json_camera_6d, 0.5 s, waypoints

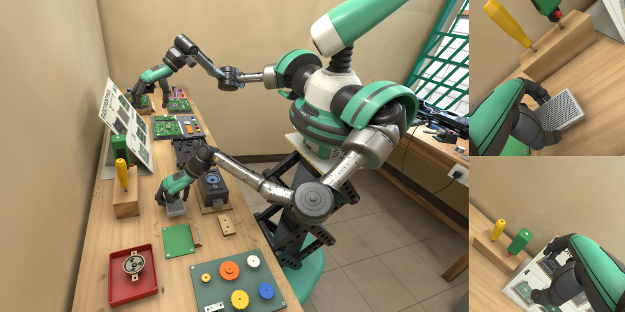R -279 -175 796, -21 84 49, -85 9 -53, 65, tips 15 7 124, 23 86 126, 6 86 125, -10 39 65, -22 39 59. L -207 151 806, -13 82 56, 94 -8 34, 52, tips 15 -12 124, 23 -80 125, 6 -79 125, -10 -40 61, -21 -39 55. Base. Camera 630, 12 -83 -55
{"right": {"position": [-0.279, -0.175, 0.796], "rotation": [0.489, 0.530, -0.692, -0.846, 0.094, -0.526], "gripper": 0.065, "thumb": [0.015, 0.007, 0.124], "index": [0.023, 0.086, 0.126], "middle": [0.006, 0.086, 0.125], "ring": [-0.010, 0.039, 0.065], "little": [-0.022, 0.039, 0.059]}, "left": {"position": [-0.207, 0.151, 0.806], "rotation": [-0.319, -0.568, 0.759, 0.938, -0.076, 0.337], "gripper": 0.052, "thumb": [0.015, -0.012, 0.124], "index": [0.023, -0.080, 0.125], "middle": [0.006, -0.079, 0.125], "ring": [-0.010, -0.040, 0.061], "little": [-0.021, -0.039, 0.055]}, "base": [0.000, 0.000, 0.000]}

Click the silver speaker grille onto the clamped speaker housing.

{"right": {"position": [-0.230, -0.228, 0.834], "rotation": [0.466, 0.537, -0.703, -0.853, 0.062, -0.519], "gripper": 0.065, "thumb": [0.015, 0.007, 0.125], "index": [0.023, 0.087, 0.125], "middle": [0.007, 0.086, 0.125], "ring": [-0.010, 0.040, 0.066], "little": [-0.021, 0.039, 0.060]}, "left": {"position": [-0.175, 0.076, 0.772], "rotation": [-0.318, -0.567, 0.760, 0.939, -0.076, 0.336], "gripper": 0.038, "thumb": [0.018, -0.055, 0.111], "index": [0.022, -0.057, 0.120], "middle": [0.005, -0.057, 0.118], "ring": [-0.009, -0.041, 0.057], "little": [-0.021, -0.041, 0.052]}, "base": [0.000, 0.000, 0.000]}
